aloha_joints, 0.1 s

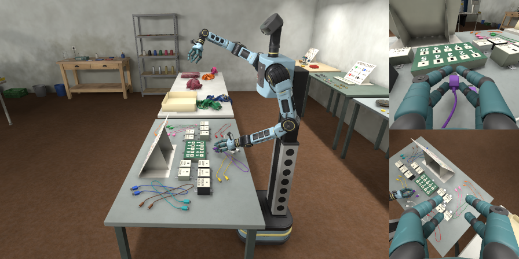R joints 114 63 -89 72 113 -86 58, 570 -362 594, 39 40 -83, 71 -71 0, 40, tips 19 -28 131, 19 28 131, -19 28 131, -19 -28 131. L joints -25 9 -26 84 -138 -16 -131, 390 84 71, 90 -27 -34, -29 -96 0, 5, tips 19 11 131, 19 -10 131, -19 -15 133, -19 15 133. Torso joints 902. Base. Camera 468 1534 888, 5 -90 -43, -100 -4 -2
[-0.429, 0.149, -0.453, 1.459, -2.407, -0.287, -2.279, 0.04, 0.019, 0.011, 0.131, 0.019, -0.010, 0.131, -0.019, -0.015, 0.133, -0.019, 0.015, 0.133, 1.989, 1.106, -1.558, 1.265, 1.966, -1.495, 1.019, 0.36, 0.019, -0.028, 0.131, 0.019, 0.028, 0.131, -0.019, 0.028, 0.131, -0.019, -0.028, 0.131, 0.902, 0.000, 0.000, 0.000]

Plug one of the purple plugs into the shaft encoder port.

[-0.430, 0.152, -0.455, 1.461, -2.408, -0.292, -2.277, 0.04, 0.019, 0.011, 0.131, 0.019, -0.011, 0.131, -0.019, 0.002, 0.125, -0.019, -0.004, 0.124, 1.990, 1.107, -1.558, 1.268, 1.966, -1.495, 1.019, 0.36, 0.019, -0.029, 0.131, 0.019, 0.028, 0.132, -0.019, 0.028, 0.132, -0.019, -0.028, 0.132, 0.902, 0.000, 0.000, 0.000]
